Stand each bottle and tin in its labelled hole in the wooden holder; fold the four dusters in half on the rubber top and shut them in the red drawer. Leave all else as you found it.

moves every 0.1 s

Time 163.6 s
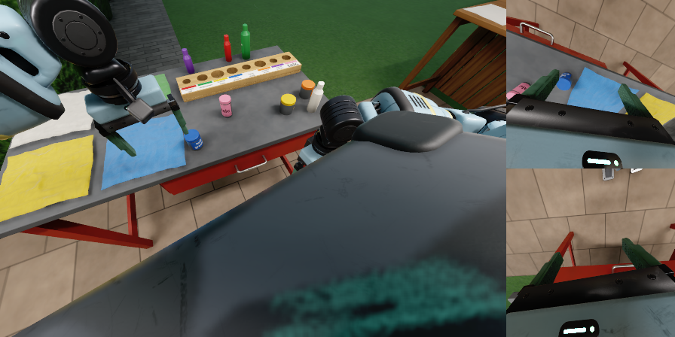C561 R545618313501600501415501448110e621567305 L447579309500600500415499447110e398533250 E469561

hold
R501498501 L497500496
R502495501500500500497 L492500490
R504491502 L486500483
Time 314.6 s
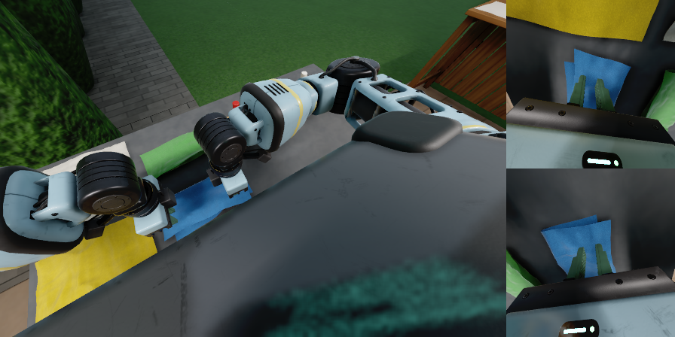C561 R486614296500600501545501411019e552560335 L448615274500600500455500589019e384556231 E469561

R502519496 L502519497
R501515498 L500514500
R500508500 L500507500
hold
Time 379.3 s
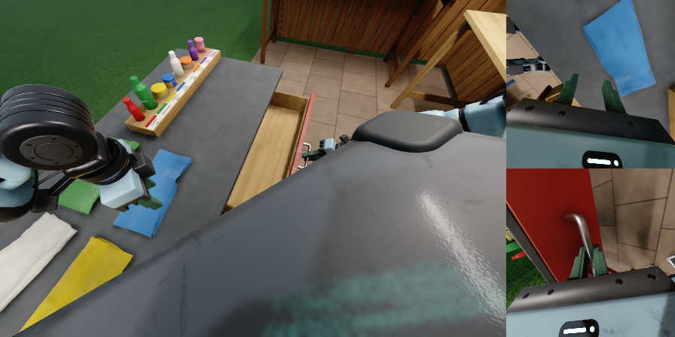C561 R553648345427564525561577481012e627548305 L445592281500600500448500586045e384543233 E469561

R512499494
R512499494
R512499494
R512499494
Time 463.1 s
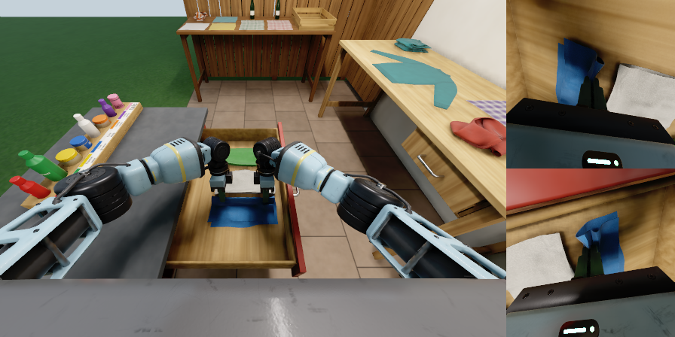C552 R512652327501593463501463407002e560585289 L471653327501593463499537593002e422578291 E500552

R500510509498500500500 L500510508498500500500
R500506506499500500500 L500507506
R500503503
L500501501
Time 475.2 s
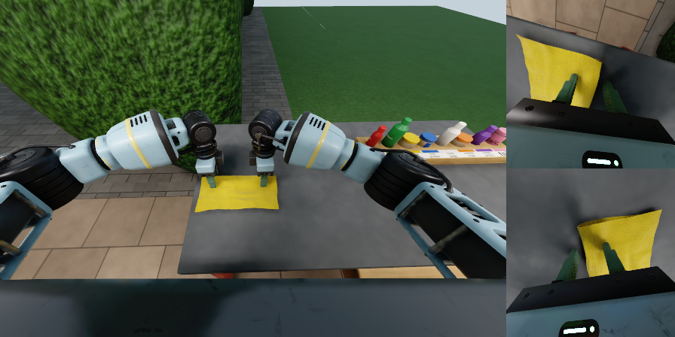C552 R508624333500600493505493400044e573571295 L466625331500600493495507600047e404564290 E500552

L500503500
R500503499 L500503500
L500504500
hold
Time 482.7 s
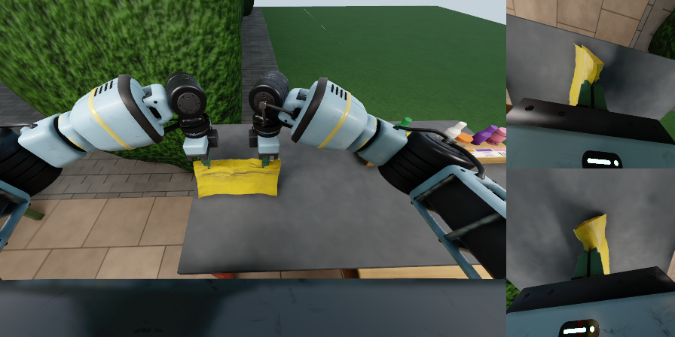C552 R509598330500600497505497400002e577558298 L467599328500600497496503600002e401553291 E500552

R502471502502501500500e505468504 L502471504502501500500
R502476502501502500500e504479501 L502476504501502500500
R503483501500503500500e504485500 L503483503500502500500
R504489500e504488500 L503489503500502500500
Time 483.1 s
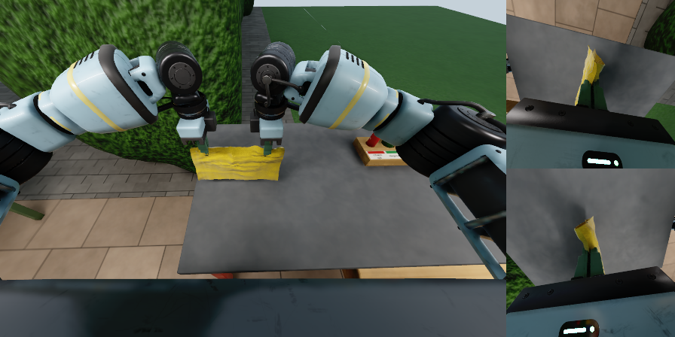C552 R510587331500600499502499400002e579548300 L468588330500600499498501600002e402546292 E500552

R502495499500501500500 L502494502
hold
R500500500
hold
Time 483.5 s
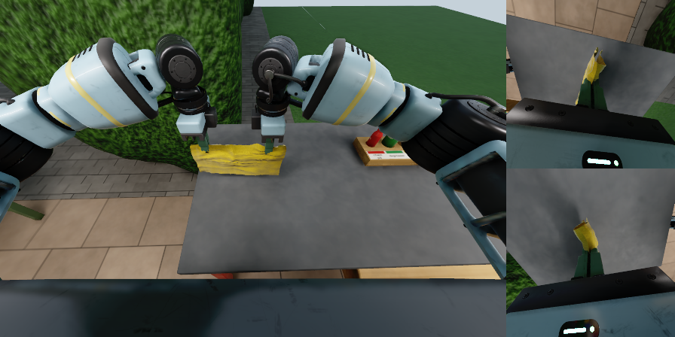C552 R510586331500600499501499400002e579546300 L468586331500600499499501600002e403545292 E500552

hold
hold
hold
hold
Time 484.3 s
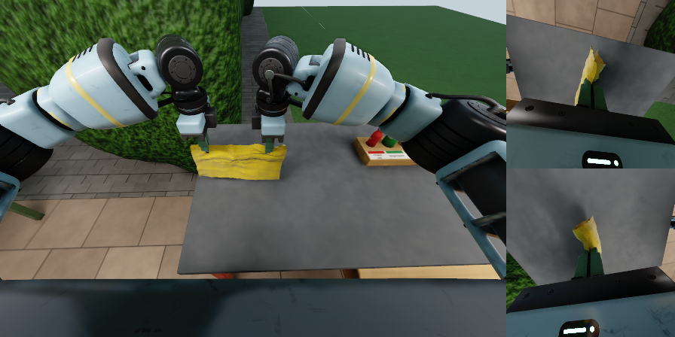C552 R510586331500600499501499400002e579546299 L468586330500600499499501600002e403546292 E500552

hold
hold
hold
hold
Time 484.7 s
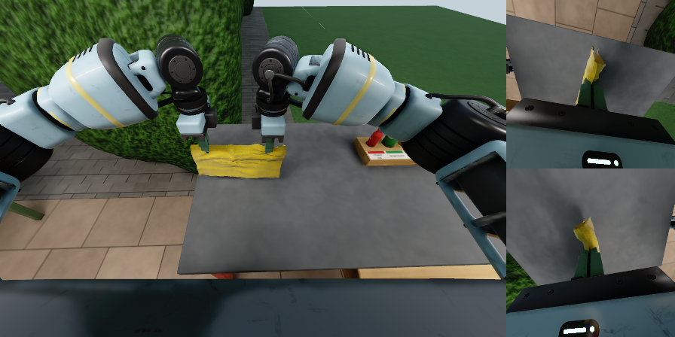C552 R510586331500600499501499400002e579546299 L468586330500600499499501600002e403546292 E500552

B500500496
B499500489
B499501482
B499501476
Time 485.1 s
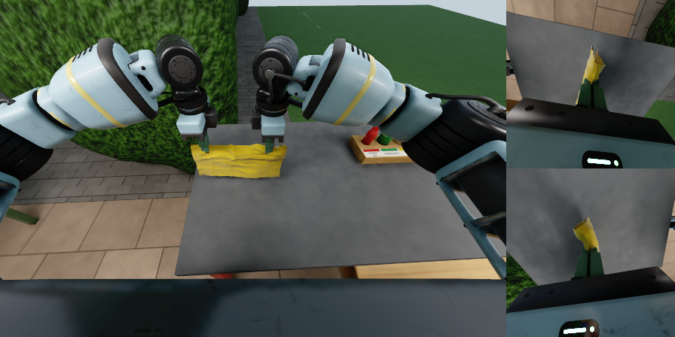C552 R510586331500600499501499400002e579546299 L468586330500600499499501600002e403546292 E500552

B499501469
B498501463
B498501457
B497501451
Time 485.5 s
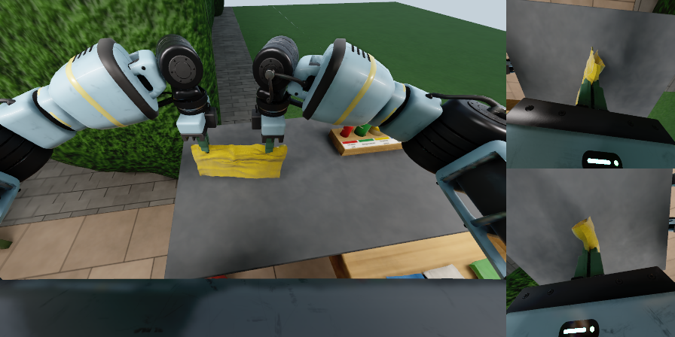C552 R510586331500600499501499400002e581546298 L468586330500600499499501600002e404546294 E500552

B497501446
B497502440
B497502436
B497502432
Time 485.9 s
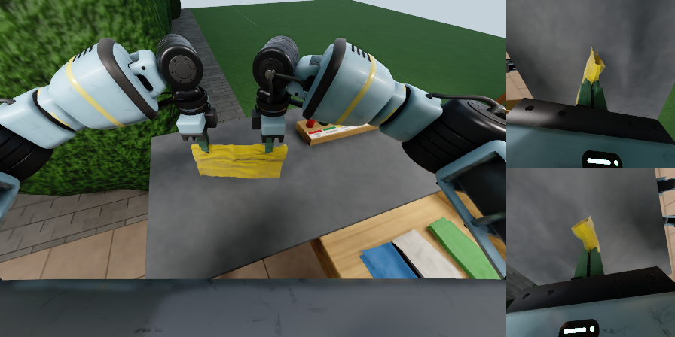C552 R510586331500600499501499400002e580546299 L468586330500600499499501600002e403546292 E500552

B496502427
B496502425
L500500499501500500500 B496502422
B496502421
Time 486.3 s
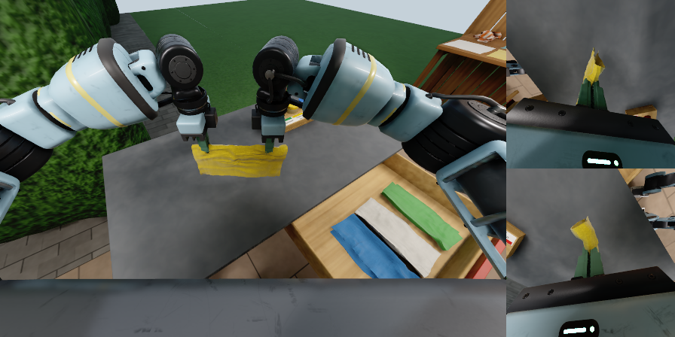C552 R510586331500600499501499400002e582546297 L468586330500600499499501600002e405546295 E500552

B496503418
B496503418
B496502417
L500500500 B496502417
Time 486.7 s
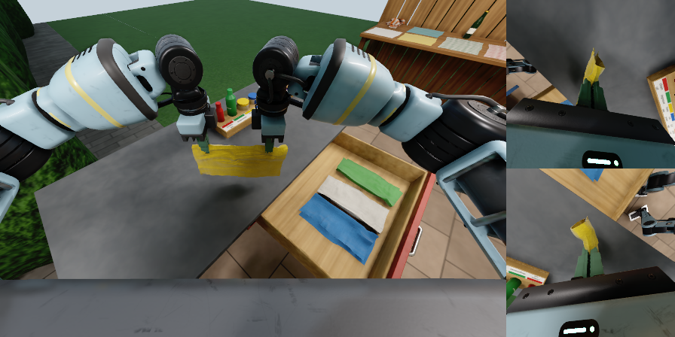C552 R510586331500600499501499400002e580546299 L468586330500600500499500600002e403546292 E500552

B496503419
B496503420
B496502421
B496502424
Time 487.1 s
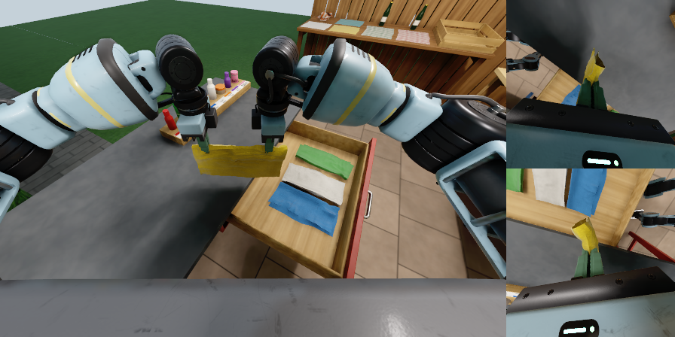C552 R510586331500600499501499400002e580546299 L468587330500600500499500600002e403546292 E500552

B496502427
B496502431
B497502436
B497502439
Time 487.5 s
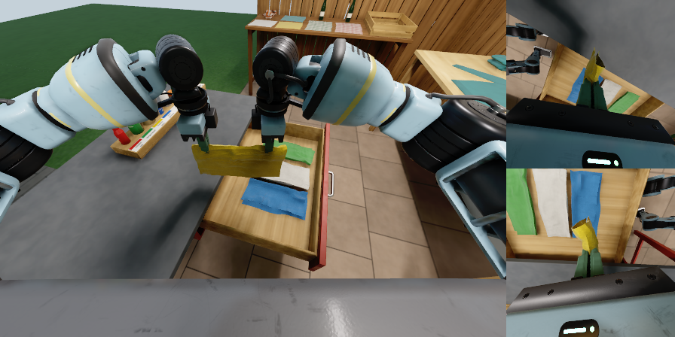C552 R510586331500600499501499400002e580546300 L468586330500600500499500600002e402546292 E500552

B497501444
B498501450
B498501456
B498501461
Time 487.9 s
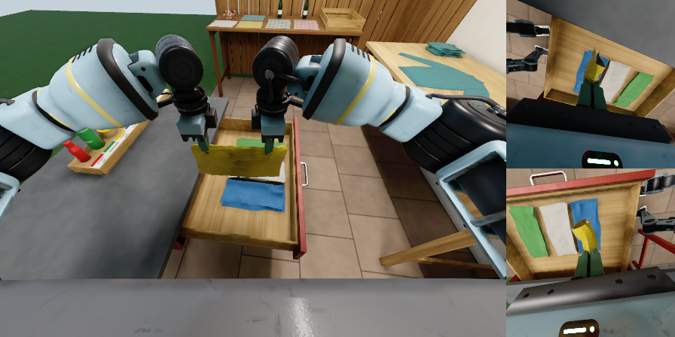C552 R510586331500600499501499400002e579546299 L468586330500600500499500600002e402546292 E500552

B498501468
B499501474
B499501481
B499500488
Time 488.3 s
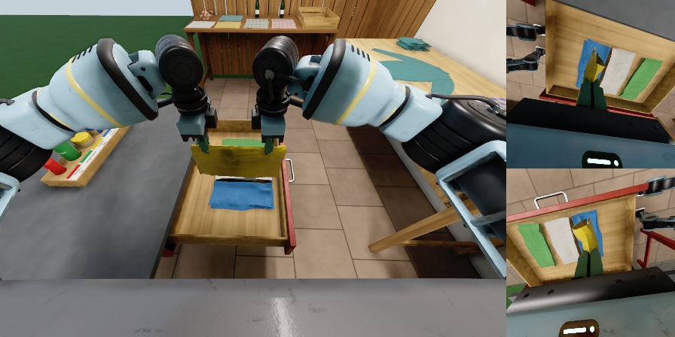C552 R510586331500600499501499400002e580546299 L468586330500600500499500600002e403546293 E500552

B500500494
hold
hold
hold
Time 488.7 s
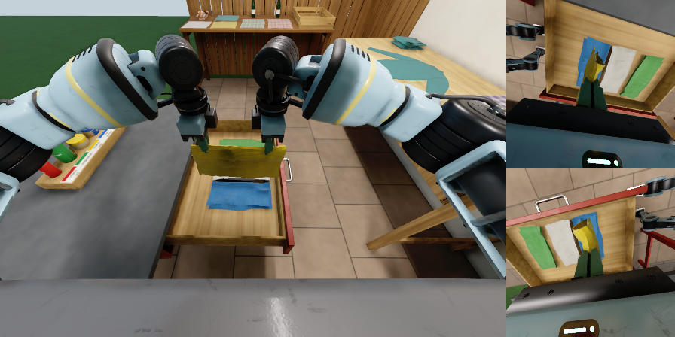C552 R510586331500600499501499400002e579546299 L468586330500600500499500600002e402546292 E500552

hold
hold
R500500500
hold
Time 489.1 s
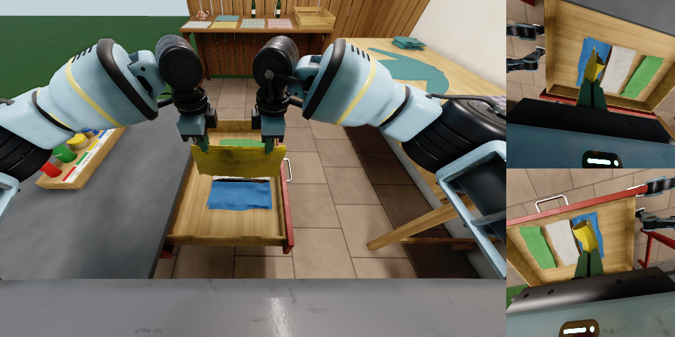C552 R510586331500600499501499400002e579546299 L468587330500600500499500600002e402546292 E500552

hold
hold
Re502488500
Re505476499
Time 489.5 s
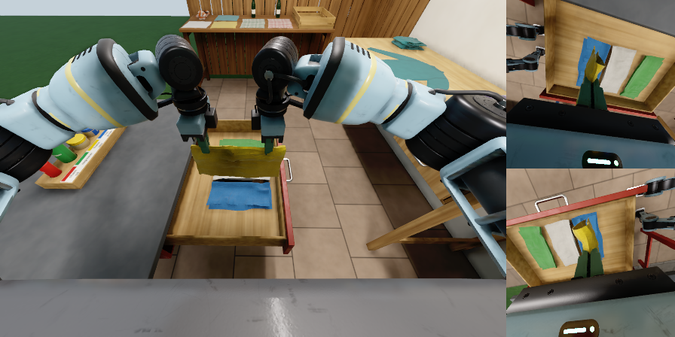C552 R510586331500600499501499400002e580544299 L468586330500600500499500600002e402546292 E500552

Re503473499
Re502474498
R501500500e501472497
Re499474497
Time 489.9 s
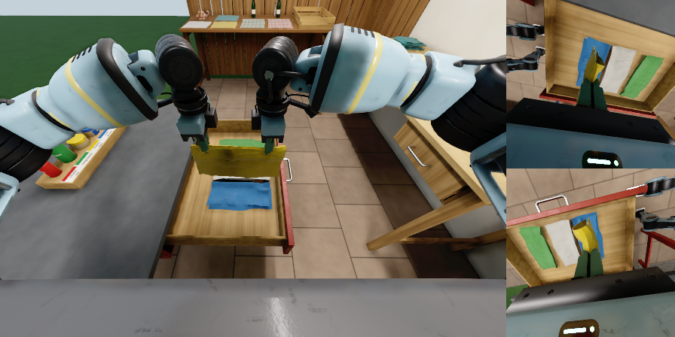C552 R510586331500600500501500400002e581532299 L468586330500600500499500600002e402546292 E500552

Re497474497
R500501499e497477496 L500501499e500500500
R500502495e500487497 L499502495
R500506490 L499506490
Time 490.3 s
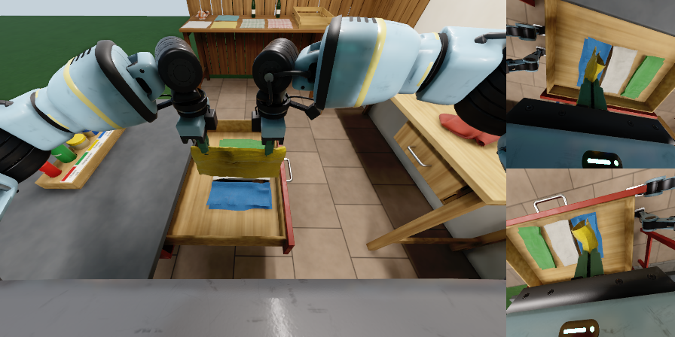C552 R510587329500600500501500400002e580523297 L468587329500600500499500600002e402546292 E500552

R499508486 L499508486
R499510482 L499510482
R499512478499500500500 L498512479
R499513477 L498513477
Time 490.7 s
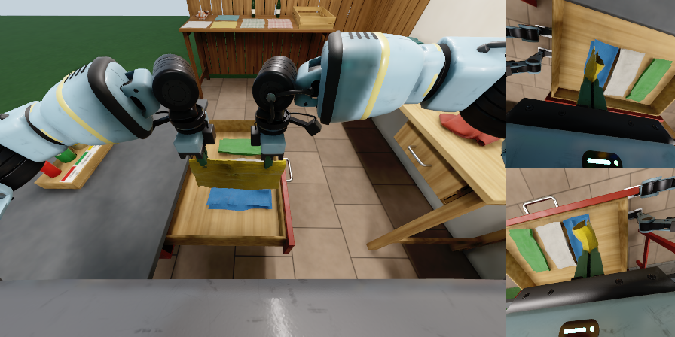C552 R510591321500600499501499400002e582524297 L468592320500600500499500600002e398549290 E500552

R498514477 L498514477499500500500
R498514476e499495499 L498514477
R498513475e490469494 L498514477
R498513476e476450489 L498513477
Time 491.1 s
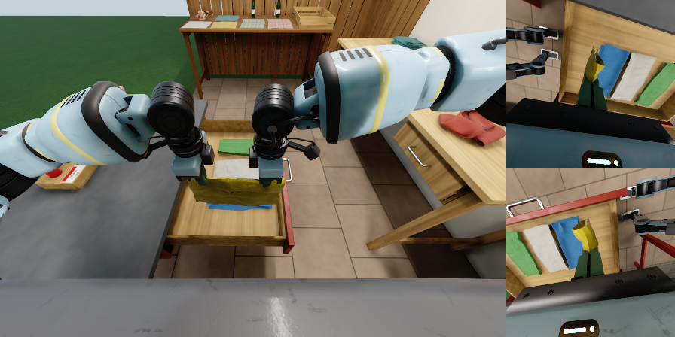C552 R508598310500600499501499400002e581519296 L467599310500600499499501600002e394553287 E500552

R499515477499501499500e470449486 L498515477499501500500
R499515479e467459486 L498516478
R500518482499501500500e468471488 L498519480499500500500
R500520484e469481490 L499521483
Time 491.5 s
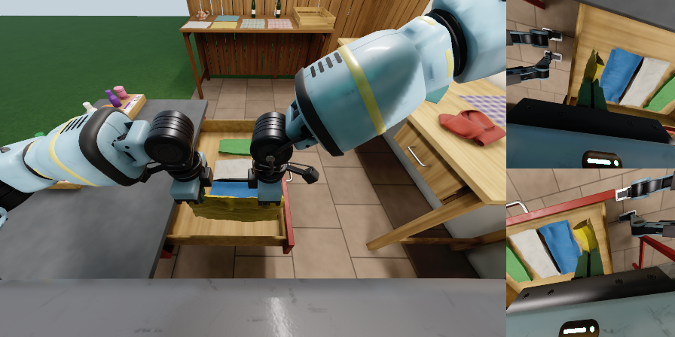C552 R508605302500600498500498400002e567501290 L466605302500600498500502600002e391557285 E500552

R500522486499500500500e469489493 L499522486499500500500
R500523488e472497497 L499524489
R500524492499500500500e477505501 L499525493499500500500
R501527495e479510503 L500527495
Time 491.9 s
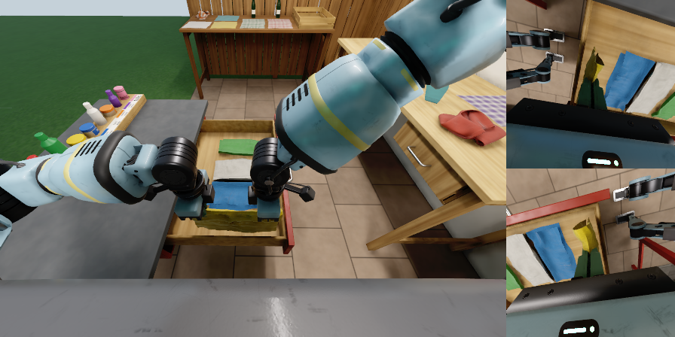C552 R508616297500600497500497400002e555499289 L466617296500600497499503600002e390562282 E500552

R501527497499500500500e480513504 L500527498499500500500
R500526498498500500500e484516506 L499526499498500500500
R500526501497500500500e492520509 L499526502497500500500
R500525506496500500500e501527513 L500525507496500501500
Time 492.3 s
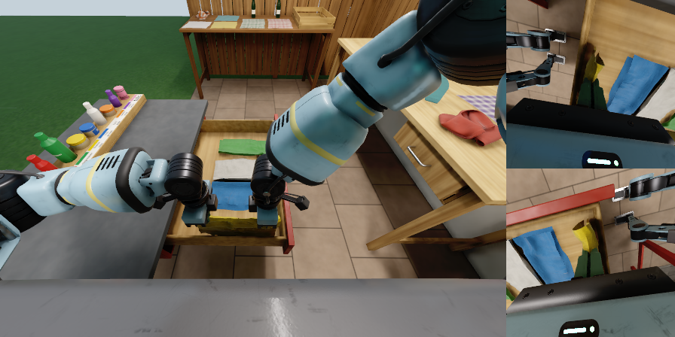C552 R508628297500600493500493400002e548506291 L466629296501600493499507600002e391568281 E500552

R500522512494500500500e513532516 L500521513495500501500
R500518517493500500500e522537517 L500517518493500500500
R500517519492500500500e521539515 L500517519492501500500
R500516519492500500500e514536511 L500516520492500500500e507502504
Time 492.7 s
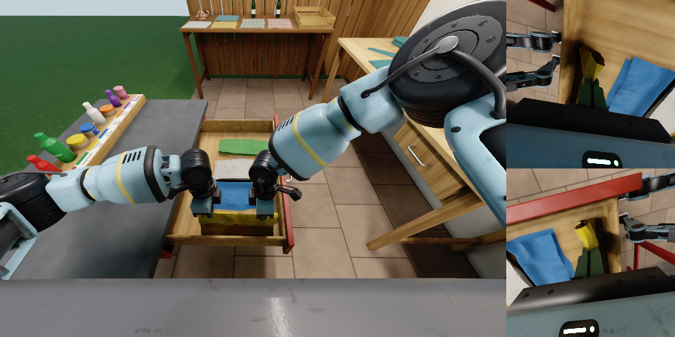C552 R508636304500598482500482402002e555522298 L466637304500598482500518598002e395571282 E500552

R500517518492500500500 L500517519493500500500e514505507
R499517518493500500500 L500517519493500500500
R500518519494500500500e505537504 L500518518493500500500
R499519518494500500500e505541502 L500518518493500500500
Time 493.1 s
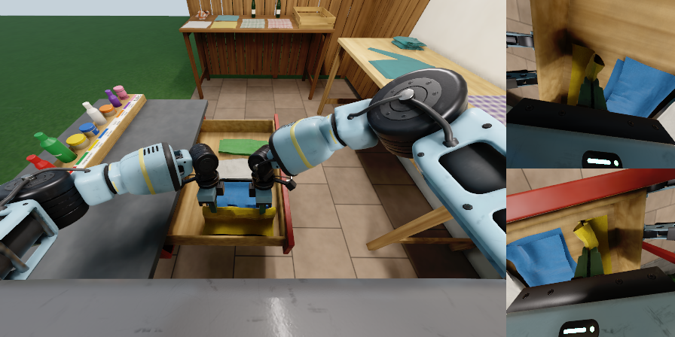C552 R508644313500596472500472404002e558538301 L466645312500596471499529596002e402574285 E500552

R500519517493500500500e501542500 L500519517494500500500
R500518516494500500500e498540498 L500519516494500500500
R499516514495500500500e496535496 L500516514495500500500
R499513512497500500500e493528495 L500512512497500500500
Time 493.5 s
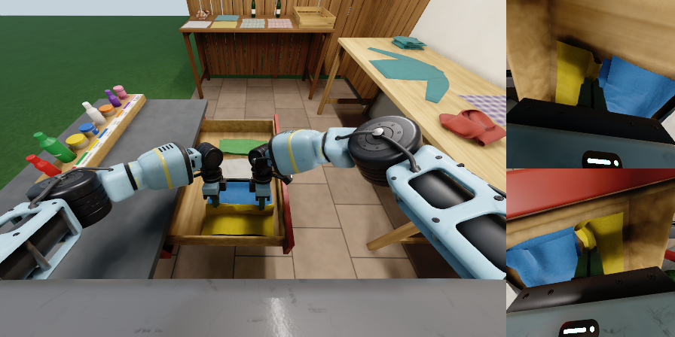C552 R508651319500593463500463407002e558555300 L466652319500593463499537593002e411577288 E500552

R499510508497500500500 L500510508498500500500
R500507506 L500506505498500500500
L500504502
L500501501
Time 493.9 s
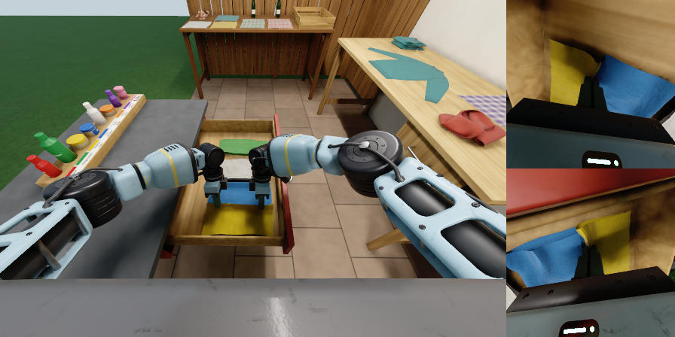C552 R508654321500592461500461408002e555561298 L466655321500592461499539592002e416579289 E500552

hold
hold
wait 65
R500499500500500500526 L500498501500500500526
R500496501 L500496501
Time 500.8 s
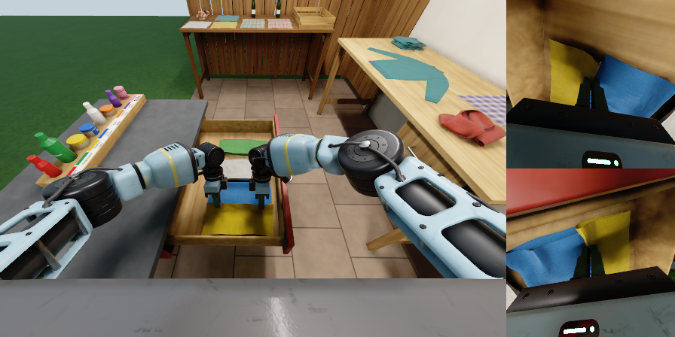C552 R508654321500592461500461408005e555561298 L466654321500592461499539592005e416578289 E500552

R500491503 L500494502
R500486505 L500491503
R500478508 L500484506
R500468510501499501500 L500477508
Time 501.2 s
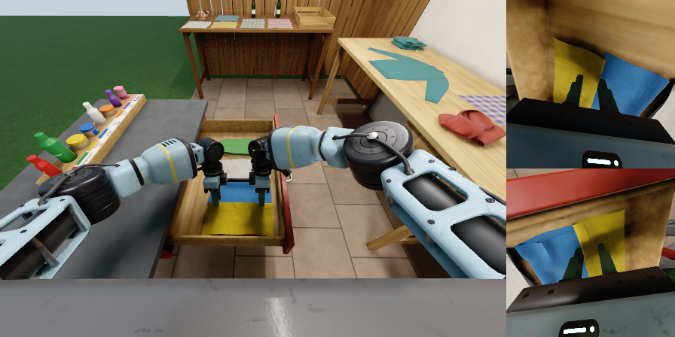C552 R508645324500592462500462408028e556557299 L466648323500592461499539592028e416577290 E500552

R500460510504497503500 L500471509501500500500
R501457508507495505500 L500469507502499500500
R504457506510494507500 L500468505503499500500
R510459504511494507497 L500467504503498500500
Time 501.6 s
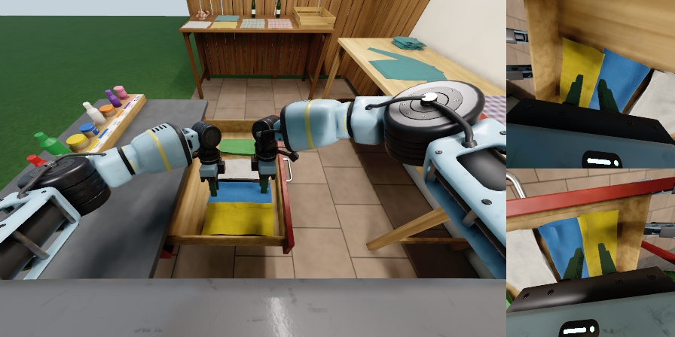C552 R508629327496596471509472405028e565542301 L466637326501593464499536593028e413571291 E500552

R523466500510494507500 L500466503503498501500e490482503
R534477495508495506500 L500467503504498501500e491481503
R541485492507496505500 L499467501504498501500e489483501
R542490491506496504497 L497468500504498500500e487484499
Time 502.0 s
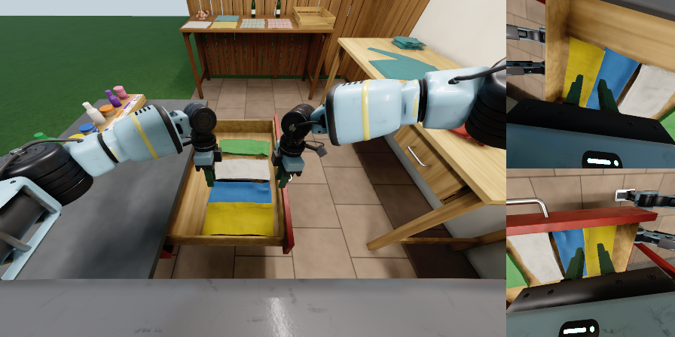C552 R524617325488598486519488403022e586528297 L466620327501595470495530595028e408563292 E500552

R543493490506496504500 L492470497505498500500
R543492490506496504500 L488471493505497501500
R543493490506496504500e549500473 L484476489505496501500
R543493491506496504497e550507469 L480479487506497501500
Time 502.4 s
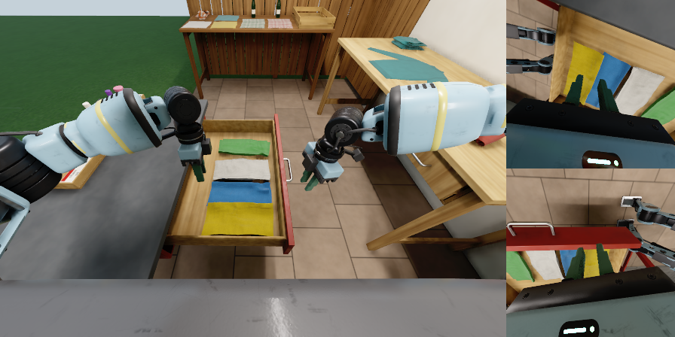C552 R543613321482598495526499403019e608525286 L460608323501598478490522597028e399557289 E500552

R543492490506496504500e548510465 L478482484506497501500
R543491491506496505500e547513460 L478482484506497500500
R543492491506496505500 L478484484506497500500
R543493490506496504496 L478484483506496501500
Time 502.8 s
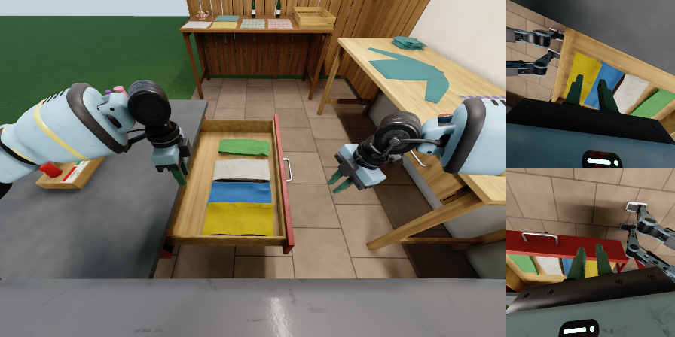C552 R563610317475597503531511406015e628530269 L450600316501599489485511598028e386553281 E500552

R543492491506496504500 L477484483506496501500
R541492491506497504500 L478484484506497501500
R536493492505497503500 L481486486505498501500
R530495494504497503500 L484488489504498501500
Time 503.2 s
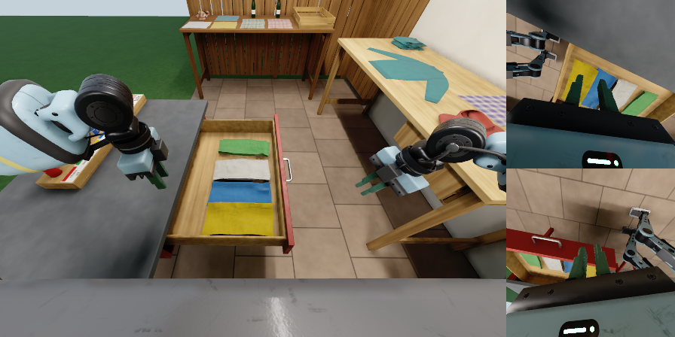C552 R580607314470595510535521409015e641535250 L441594310500600498480502598028e376550272 E500552

R522496496503498502500 L488491492503498500500
R515497497502499501500 L492494494502499500500
R508498499 L495498497
hold
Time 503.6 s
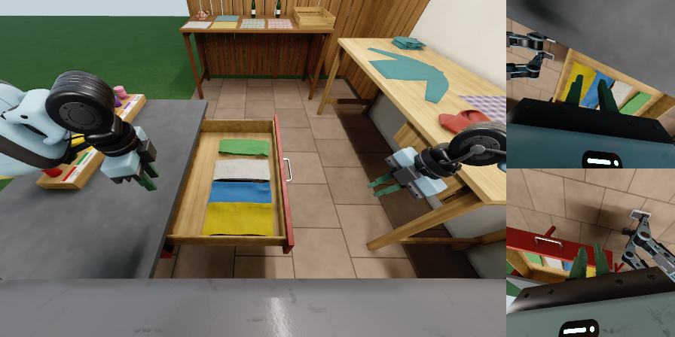C552 R586605312468594512536524410015e644538242 L438592307500600501479500598028e372548268 E500552

R500500500500500500500 L500500500
hold
B500500501
B504500509
B511500524
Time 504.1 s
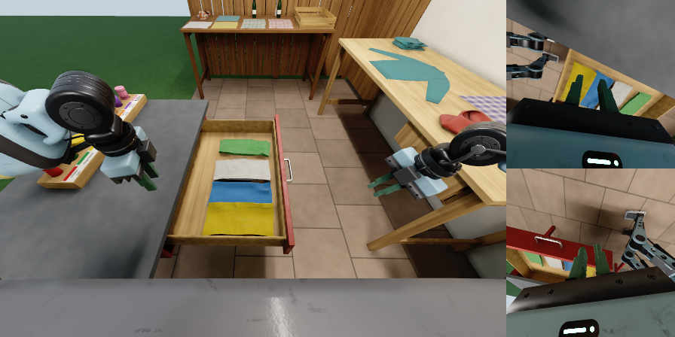C552 R586605313468594512536524410015e644538242 L438591307500600500479500598028e372548268 E500552

B518500540
B524499553
B527500561
B529500566
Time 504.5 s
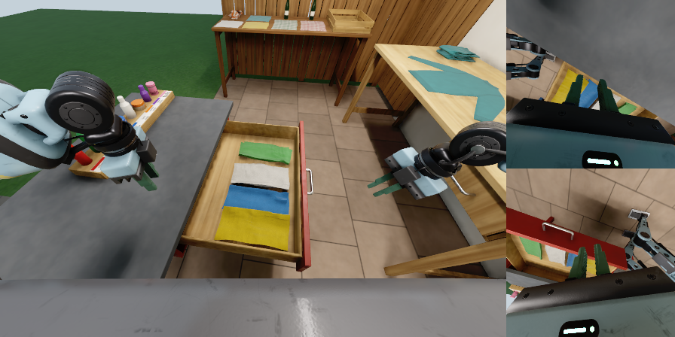C552 R586605312468594512536524410015e643538242 L438591307500600500479500598028e372548268 E500552

B529500566
B526500560
R500500500 B522500551
B516500536
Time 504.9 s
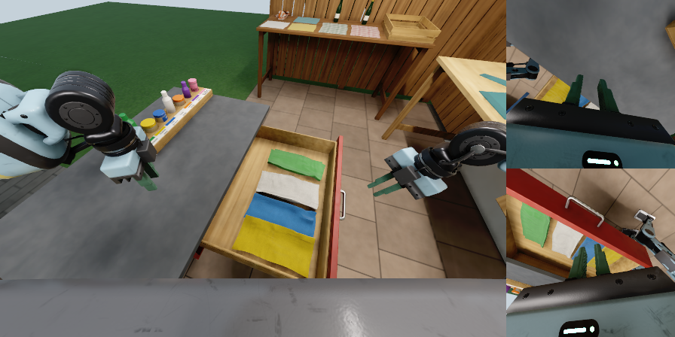C552 R586606312468594512536523410015e644538241 L438592307500600500479500598028e372548267 E500552

B509500520
hold
hold
hold
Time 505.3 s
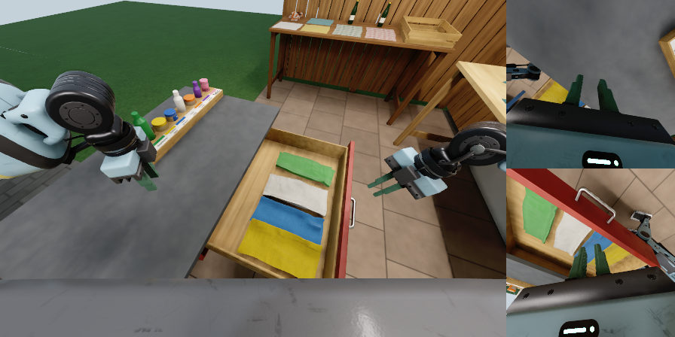C552 R586605312468594512536524410015e644538242 L438591307500600500479500598028e372548268 E500552

hold
hold
hold
hold
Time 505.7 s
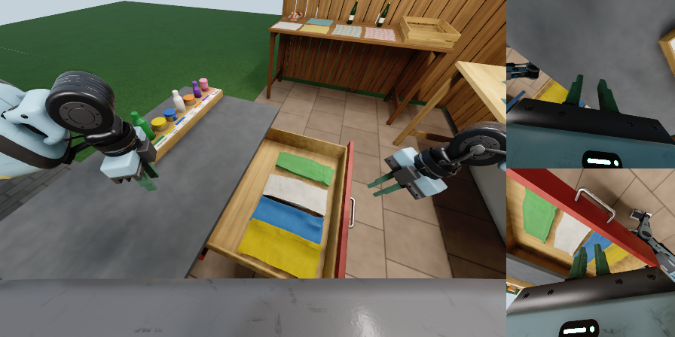C552 R586605312468594512536524410015e644538242 L438592307500600500479500598028e372548268 E500552

R501504500502498502500
R503508501504497503497
R505513501506495505500
R506517501508493507500
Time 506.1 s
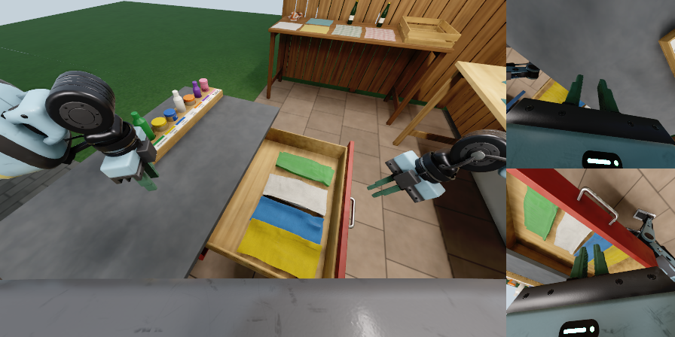C552 R587608313465592515538529412012e645540239 L438591307500600500479500598028e372548268 E500552

R507519501509491509500
R507521501510490510496
R507521501511491509500
R507521500511491509500
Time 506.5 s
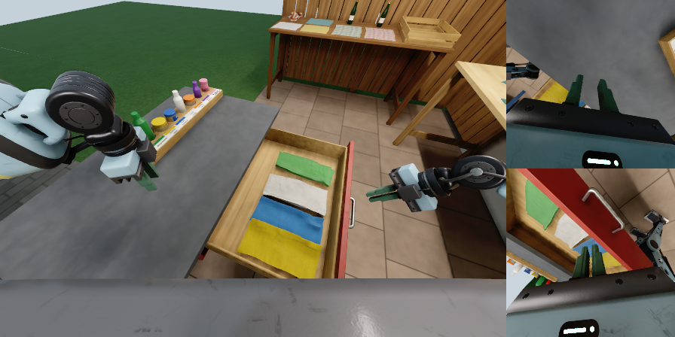C552 R590618313449583522545548425007e646544234 L438591307500600500479500598028e372548268 E500552

R507522500511491510500
R506523501511491510493
R503527503511492511500
R498530504510493511500
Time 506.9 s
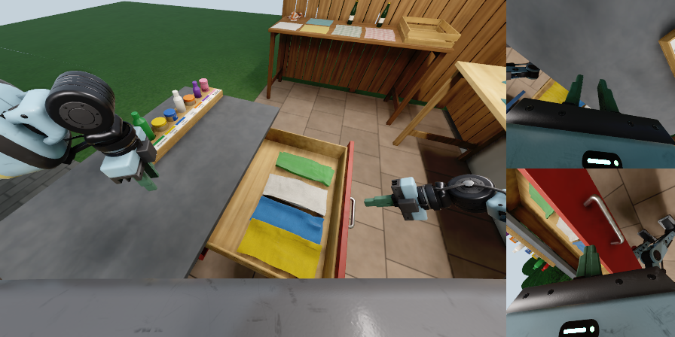C552 R593627314436572526546564438000e645547237 L438591307500600500479500598028e372548268 E500552

R494529505508496509500
R490525505505499508500
R491519504503500506500
R493513502502500504500
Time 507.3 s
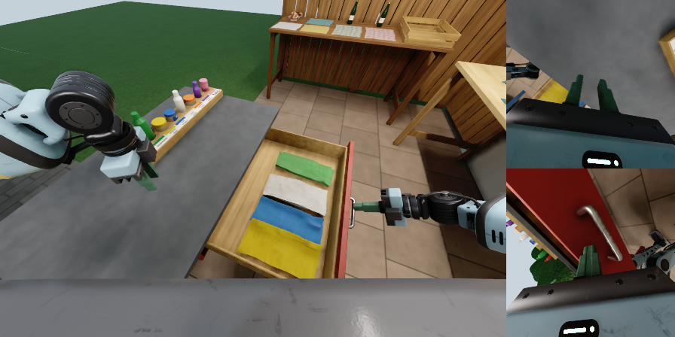C552 R590640316425559529539576448000e642555244 L438591307500600500479500598028e372548268 E500552

R496507501
R499502500501500501500
hold
hold
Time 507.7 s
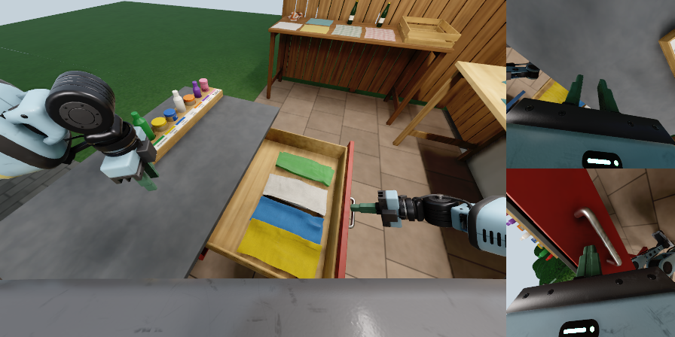C552 R589642316424557530537577449000e641557245 L438591307500600500479500598028e372548268 E500552

hold
hold
R496500502
R492499503499501500500
R491499504
